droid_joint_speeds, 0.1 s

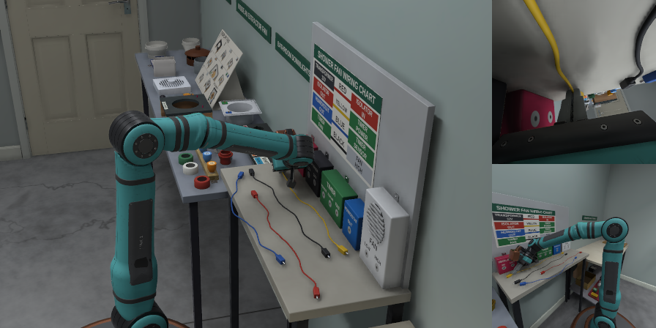R joints -22 -1 113 53 63 -97, 569 373 17, -7 74 -67, -100 -9 1, 2. Camera 137 -1502 1019, 14 88 -46, 99 -16 0

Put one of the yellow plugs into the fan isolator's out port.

[-0.01, -0.06, 0.04, 0.00, 0.00, 0.02, 0.99]
